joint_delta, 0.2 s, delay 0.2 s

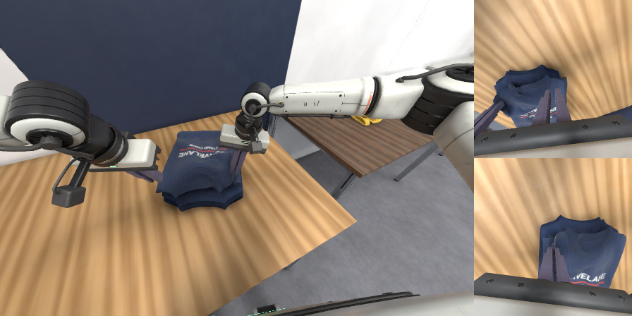R joints 98 26 -103 93 -83 68 -106, 500 -52 110, 9 19 -98, 15 97 20, 4. L joints 110 50 -102 127 -99 78 -108, 443 171 181, 37 -4 -93, 10 99 0, 12. Torso joints 348. Base. Head -8 45. Camera 150 -11 519, 70 -10 -71, -14 -99 0

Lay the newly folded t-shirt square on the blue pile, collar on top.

R473519506492521494439499 B500500500
